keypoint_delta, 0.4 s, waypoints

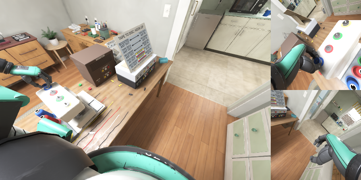R 475 100 62, 5 99 13, 33 -14 93, 44, tips 16 17 125, 24 76 125, 6 76 125, -10 40 66, -21 39 59. L -539 382 361, 0 100 -1, -86 -1 -51, 21, tips 17 -27 124, 24 -62 126, 6 -64 125, -10 -41 57, -21 -41 52. Base. Head 20 48. Camera 644, -1 77 64, 100 2 0

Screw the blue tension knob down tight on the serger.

R499501499500500497503499505t500500500i500500500m500500500r500500499l500500500 L499500502494500499506501496t499502500i500499500m500499500r501501501l500500500 B500500500 E498500
